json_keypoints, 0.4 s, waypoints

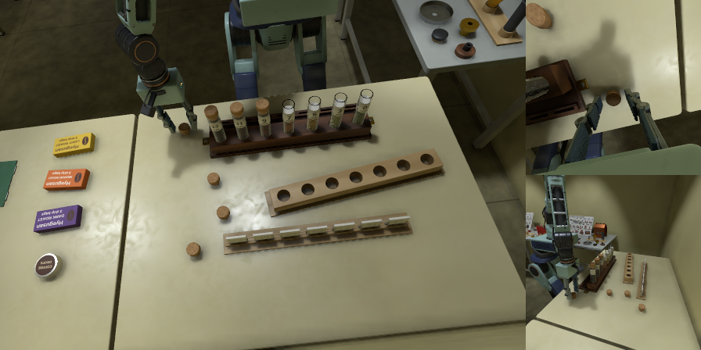R 336 -312 40, 0 1 -100, -1 -100 -1, 52. Base. Camera 868 -79 728, -44 -3 -90, 10 99 -8
{"arm": {"points": [336.2, -312.6, 159.7, 336.2, -275.8, 39.9, 335.7, -347.5, 39.4]}, "base": [0.0, 0.0, 0.000]}

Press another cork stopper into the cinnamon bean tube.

{"arm": {"points": [335.9, -312.3, 155.9, 336.0, -296.7, 35.9, 336.0, -328.4, 36.0]}, "base": [0.0, 0.1, 0.000]}
